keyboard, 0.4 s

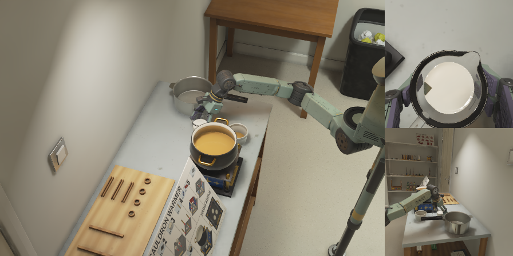R 21 1451 1421, -46 87 -19, -38 0 93, 78. Base. Camera 1506, 0 72 69, 100 1 0

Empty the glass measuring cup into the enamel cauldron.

> r25 e1 x16
